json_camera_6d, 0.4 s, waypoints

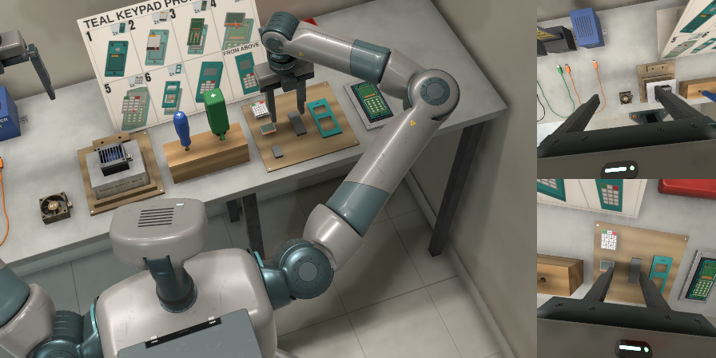R 45 -163 1590, 7 55 83, 95 -30 12, 60. L -531 -164 1389, 6 56 82, 95 -29 13, 128. Base. Camera 1286, -6 -56 -83
{"right": {"position": [0.045, -0.163, 1.590], "rotation": [-0.312, -0.777, 0.547, 0.948, -0.297, 0.118], "gripper": 0.060}, "left": {"position": [-0.531, -0.164, 1.389], "rotation": [-0.314, -0.773, 0.551, 0.947, -0.293, 0.129], "gripper": 0.128}, "base": [0.000, 0.000, 0.000]}

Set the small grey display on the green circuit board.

{"right": {"position": [-0.004, -0.139, 1.598], "rotation": [-0.312, -0.776, 0.549, 0.948, -0.293, 0.125], "gripper": 0.060}, "left": {"position": [-0.531, -0.164, 1.390], "rotation": [-0.314, -0.774, 0.550, 0.947, -0.294, 0.128], "gripper": 0.128}, "base": [0.000, 0.000, 0.000]}
